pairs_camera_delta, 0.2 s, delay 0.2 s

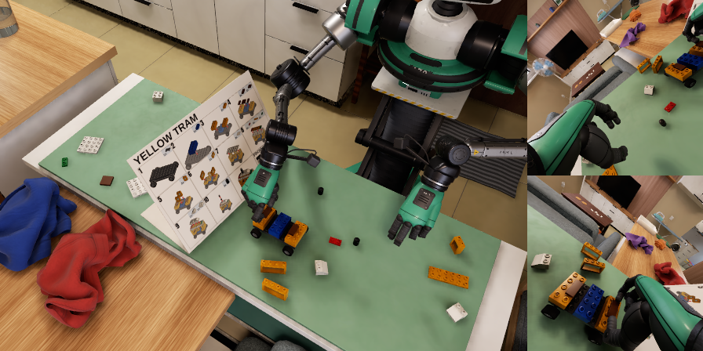R 5 97 1123, 3 65 76, -53 65 -54, 16, tips 18 25 107, 17 67 108, 6 44 63, -10 42 57, -22 41 52. L 323 126 1013, -1 62 78, 58 -64 51, 39, tips 15 -20 125, 24 -74 126, 6 -74 126, -10 -40 66, -21 -39 59. Base. Camera 1017, 0 -62 -78

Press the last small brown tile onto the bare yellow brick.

R: position x=+2 y=+4 z=+7 rotation rx=+0.0 ry=+0.1 rz=-0.3 grip=-15 thumb thumb_x=+0 thumb_y=+10 thumb_z=-4 index index_x=+2 index_y=-10 index_z=-4 middle middle_x=+0 middle_y=+0 middle_z=+0 ring ring_x=+0 ring_y=-1 ring_z=+0 little little_x=+1 little_y=-1 little_z=+1 | L: position x=+0 y=+0 z=+0 grip=-1 thumb thumb_x=+0 thumb_y=-1 thumb_z=-1 index index_x=+0 index_y=+0 index_z=+0 middle middle_x=+0 middle_y=+0 middle_z=-1 ring ring_x=+0 ring_y=+0 ring_z=+0 little little_x=+0 little_y=+0 little_z=+0 | base forward=+0 left=+0 turn_left=+0.0
